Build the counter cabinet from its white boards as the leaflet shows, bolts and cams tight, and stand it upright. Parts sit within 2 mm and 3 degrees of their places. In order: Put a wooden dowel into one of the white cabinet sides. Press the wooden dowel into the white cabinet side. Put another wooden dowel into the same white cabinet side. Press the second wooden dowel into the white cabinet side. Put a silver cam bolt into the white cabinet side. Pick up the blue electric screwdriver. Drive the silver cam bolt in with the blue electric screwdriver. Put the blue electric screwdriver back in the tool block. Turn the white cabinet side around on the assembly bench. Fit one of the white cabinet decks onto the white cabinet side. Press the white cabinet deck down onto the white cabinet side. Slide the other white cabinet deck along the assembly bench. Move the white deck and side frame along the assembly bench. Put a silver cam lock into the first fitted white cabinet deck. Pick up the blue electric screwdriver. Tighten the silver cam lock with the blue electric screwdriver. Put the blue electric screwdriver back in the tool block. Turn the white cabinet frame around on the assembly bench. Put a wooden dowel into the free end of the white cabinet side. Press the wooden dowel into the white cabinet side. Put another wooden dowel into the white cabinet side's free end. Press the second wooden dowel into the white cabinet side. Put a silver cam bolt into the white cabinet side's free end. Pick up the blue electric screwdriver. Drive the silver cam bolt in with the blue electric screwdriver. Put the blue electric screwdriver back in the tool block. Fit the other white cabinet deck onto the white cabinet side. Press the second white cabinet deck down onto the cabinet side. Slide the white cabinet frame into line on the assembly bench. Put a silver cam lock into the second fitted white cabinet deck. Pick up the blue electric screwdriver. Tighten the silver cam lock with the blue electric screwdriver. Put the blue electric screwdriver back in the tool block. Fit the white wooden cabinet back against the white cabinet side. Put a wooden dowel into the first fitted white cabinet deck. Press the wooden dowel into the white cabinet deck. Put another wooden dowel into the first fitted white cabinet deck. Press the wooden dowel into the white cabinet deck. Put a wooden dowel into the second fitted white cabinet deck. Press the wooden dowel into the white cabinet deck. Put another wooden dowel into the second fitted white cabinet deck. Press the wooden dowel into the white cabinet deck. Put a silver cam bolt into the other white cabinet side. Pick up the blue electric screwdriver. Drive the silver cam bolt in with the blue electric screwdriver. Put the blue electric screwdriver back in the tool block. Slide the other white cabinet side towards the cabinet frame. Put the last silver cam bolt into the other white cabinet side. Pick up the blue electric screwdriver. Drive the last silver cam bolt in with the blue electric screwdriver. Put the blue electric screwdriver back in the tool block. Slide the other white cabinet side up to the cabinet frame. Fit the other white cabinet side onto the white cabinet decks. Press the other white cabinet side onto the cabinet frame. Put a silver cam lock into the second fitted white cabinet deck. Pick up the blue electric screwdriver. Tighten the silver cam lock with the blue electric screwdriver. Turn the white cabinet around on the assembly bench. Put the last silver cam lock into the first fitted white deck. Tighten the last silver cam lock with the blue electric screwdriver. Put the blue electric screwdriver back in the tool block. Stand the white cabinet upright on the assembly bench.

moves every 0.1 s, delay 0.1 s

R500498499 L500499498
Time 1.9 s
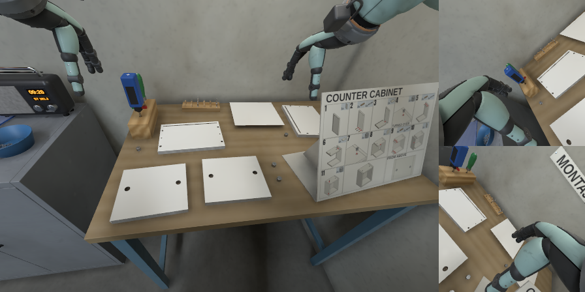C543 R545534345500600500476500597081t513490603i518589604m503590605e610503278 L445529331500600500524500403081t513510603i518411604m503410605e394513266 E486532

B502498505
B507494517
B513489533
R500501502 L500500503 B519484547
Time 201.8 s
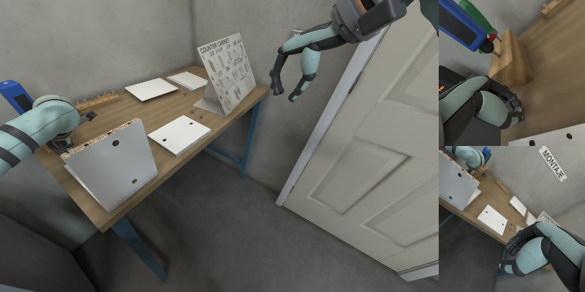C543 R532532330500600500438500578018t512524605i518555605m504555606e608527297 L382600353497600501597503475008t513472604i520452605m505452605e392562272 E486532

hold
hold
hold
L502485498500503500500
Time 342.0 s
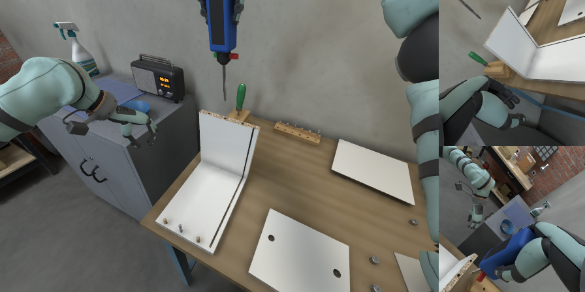C543 R499507343507600501410506543037t513513604i518562605m503562605e571506308 L457577339499600500414500449018t513476605i520445605m506445605e393553275 E486532

R482519446498492501500 L531512489500506500500
R483526449498491501500 L531512489500506500500
R484531452499490502500 L531512488500507500500
R485536454499489503500 L531512488500507500500
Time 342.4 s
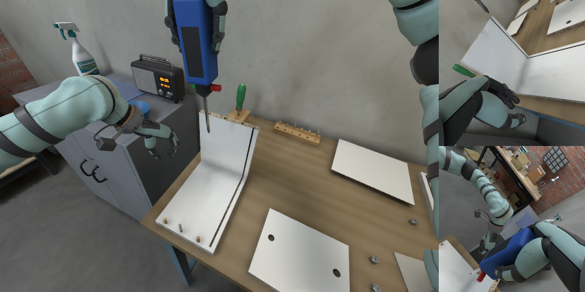C543 R491517321506600501405505532037t513513604i518562605m503562605e575509309 L471583335500600500410500457018t513476605i520445605m506445605e398557279 E486532

R486540457499488503500 L531513488500506500500
R487544461498487503500 L530514488500507499500
R488547465498485504500 L529515488500508499500
R490548469499484504500 L528516489500507500500
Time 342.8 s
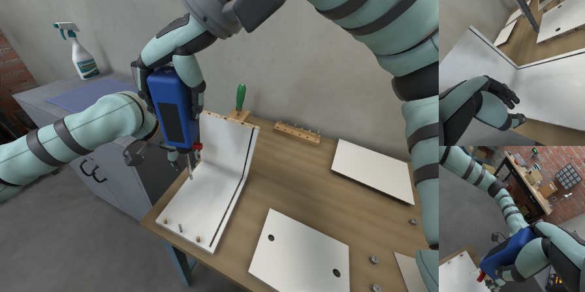C543 R485536304501600501401501515037t513513604i518562605m503562605e575520314 L484590330500600500406500467018t513476605i520445605m506445605e405562283 E486532

R493541477500485504500 L521515492500507500500
R496531485500487504500 L514513494500506500500
R498516492499492503500 L506507496
L501502498
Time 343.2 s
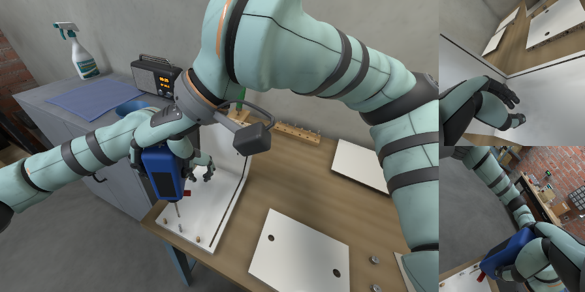C543 R482552295496600500400496494037t513513604i518562605m503562605e574531318 L492597327500600500403500476018t513476605i520445605m506445605e410565284 E486532

hold
L500498499
R500498498
hold
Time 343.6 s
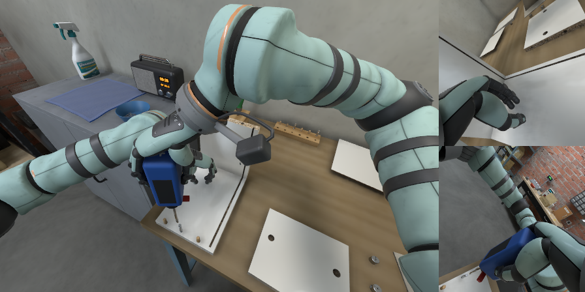C543 R482553295495600500400495493037t513513604i518562605m503562605e574532318 L492597327500600500403500476018t513476605i520445605m506445605e410566284 E486532

L499498500
hold
hold
L500499499
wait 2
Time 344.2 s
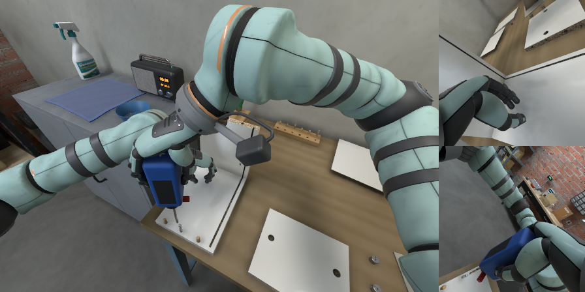C543 R482553295495600500400495493037t513513604i518562605m503562605e574532318 L492597328500600500403500476018t513476605i520445605m506445605e410566284 E486532

R501498499 L500508499
R502499498 L500518498
R502499498 L501517498
R502498498 L501511498
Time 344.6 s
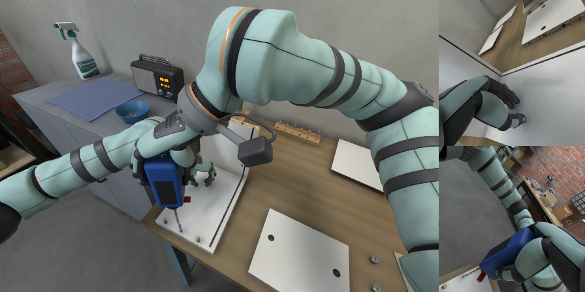C543 R483553295495600500400495493037t513513604i518562605m503562605e575532318 L492602328500600500403500476018t513476605i520446605m506445605e410569283 E486532

L500509499500501500500
hold
Li501499500
hold
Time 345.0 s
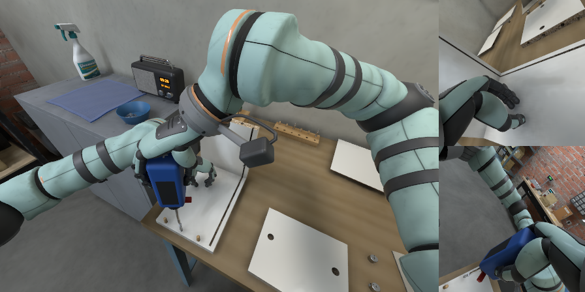C543 R483554295495600500400495493037t513513604i518562605m503562605e575533319 L492602328500600500403500476018t512476604i520446605m506445605e410569284 E486532

hold
L500509499t501500500
R500498501
hold
hold
